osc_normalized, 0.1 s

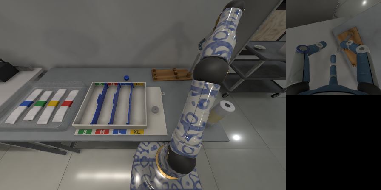R 650 -273 257, 46 -21 -87, -39 82 -41, 44, tips 0 -30 147, 26 15 146, -26 15 146. Base. Head 0 52. Camera 16 151 569, 62 0 -78, 0 -100 0

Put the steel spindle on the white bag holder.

[0.018, 0.035, -0.014, 0.014, 0.021, 0.007, 0.38, 0.000, 0.000, 0.000, 0.000, 0.000, 0.000, 0.000, 0.000, 0.000, 0.000, 0.000, 0.000, 0.000, 0.000]
